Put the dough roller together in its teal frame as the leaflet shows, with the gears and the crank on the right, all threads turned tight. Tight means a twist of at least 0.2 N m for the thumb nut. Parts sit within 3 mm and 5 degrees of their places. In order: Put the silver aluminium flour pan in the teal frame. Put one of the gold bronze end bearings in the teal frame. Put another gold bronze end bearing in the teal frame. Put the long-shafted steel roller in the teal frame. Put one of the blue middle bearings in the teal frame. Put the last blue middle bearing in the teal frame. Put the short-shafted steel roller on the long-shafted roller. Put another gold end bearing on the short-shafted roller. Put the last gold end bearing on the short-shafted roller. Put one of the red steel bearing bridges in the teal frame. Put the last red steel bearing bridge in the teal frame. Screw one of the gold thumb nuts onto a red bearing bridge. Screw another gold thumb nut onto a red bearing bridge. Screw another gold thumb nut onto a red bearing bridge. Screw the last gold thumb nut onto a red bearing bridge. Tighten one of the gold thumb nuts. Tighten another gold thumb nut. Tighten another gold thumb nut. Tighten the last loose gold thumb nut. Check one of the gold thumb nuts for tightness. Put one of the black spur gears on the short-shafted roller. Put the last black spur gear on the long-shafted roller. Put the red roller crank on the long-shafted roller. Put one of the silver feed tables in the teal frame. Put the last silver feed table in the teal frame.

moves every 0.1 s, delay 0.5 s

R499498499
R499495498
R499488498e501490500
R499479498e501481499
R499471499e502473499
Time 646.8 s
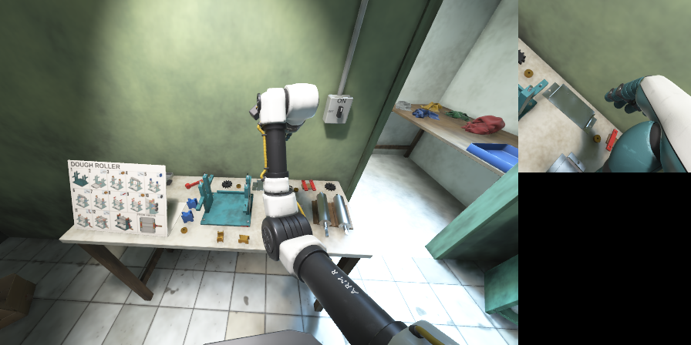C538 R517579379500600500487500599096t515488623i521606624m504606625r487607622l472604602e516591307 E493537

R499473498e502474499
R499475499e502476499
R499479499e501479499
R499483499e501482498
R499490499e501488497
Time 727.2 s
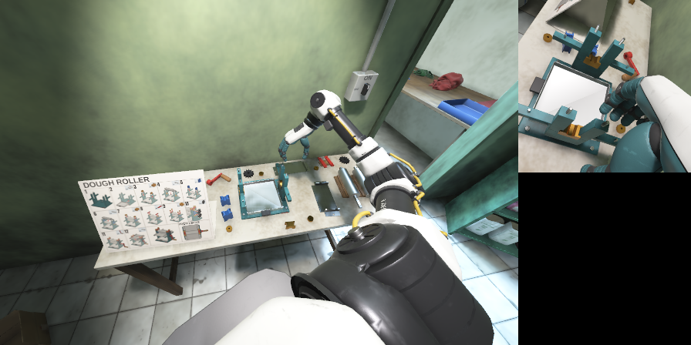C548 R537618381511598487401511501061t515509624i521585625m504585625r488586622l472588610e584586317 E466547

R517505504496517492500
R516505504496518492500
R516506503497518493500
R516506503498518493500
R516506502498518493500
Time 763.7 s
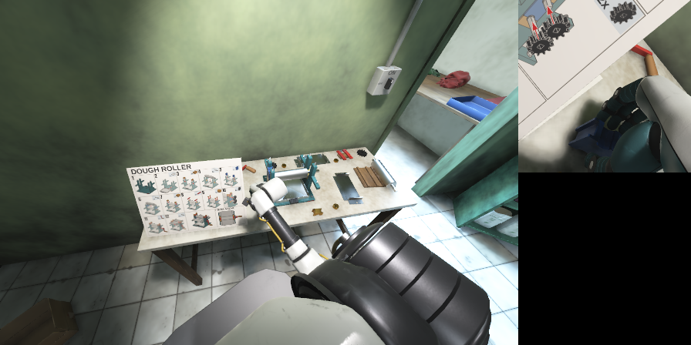C548 R498670362500600500452500588036t515521624i521572626m504572625r488572622l473574609e546634271 E466547

Rt500513497
Rt500517496
Rt499519495
Rt499520494
hold
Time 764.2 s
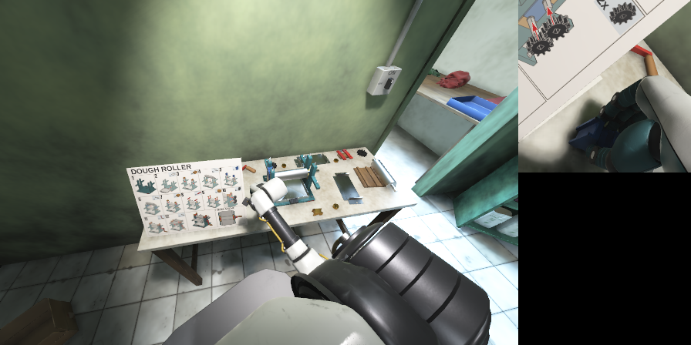C548 R498670362500600500452500588019t517530625i521564627m503563627r488572622l473574609e546634271 E466547

hold
R499489500
R499478500
R499470500500497500500
R500469499500494500500
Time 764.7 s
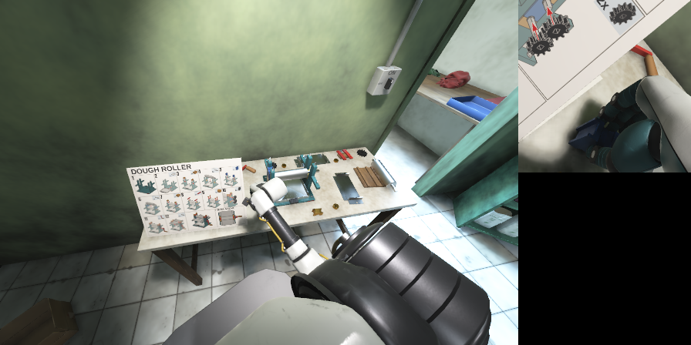C548 R498670362500600500452500588018t516531625i522564627m503563627r488572622l473574609e546634272 E466547

R500463501500490501500
R501457503499486502500
R502453505499482502500
R503452506499481502500
R504453509500480502500
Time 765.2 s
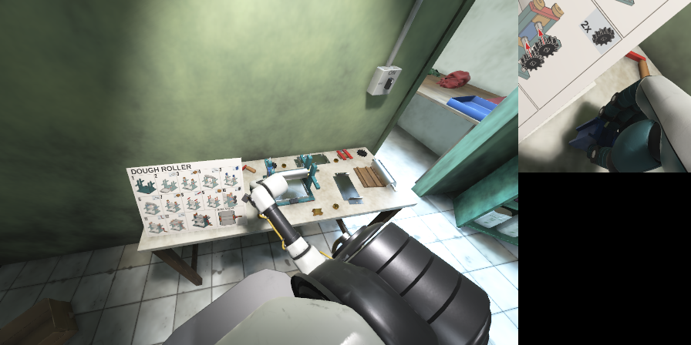C548 R498663362500600500451500587018t516531625i522564627m503564627r488572622l473574609e547634274 E466547

R505455511500480501500
R507458514500480500500
R509459516500480500500
R512460521501481500500
R516463525501481499500
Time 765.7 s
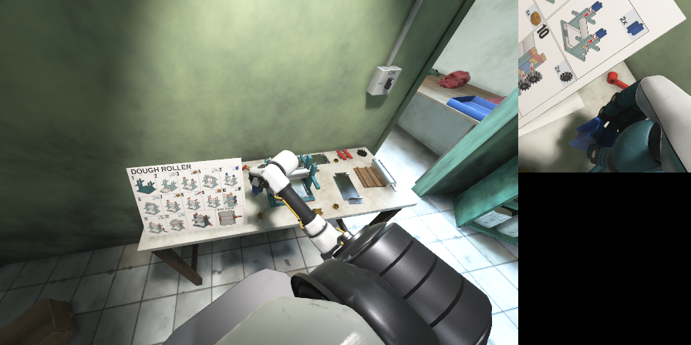C548 R499642364497600499430499572018t516531625i522564627m503564627r488573622l473574609e561626289 E466547

R523470528501481499500
R527478527501482499500
R520487518500489499500
hold
hold
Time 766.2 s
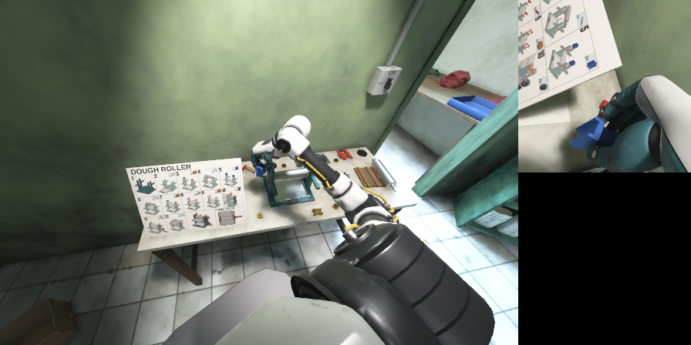C548 R503621372498600499410499543018t516531625i522564627m503564627r488573622l473574609e576605309 E466547

R499499498501500500500
R499499498
hold
hold
hold
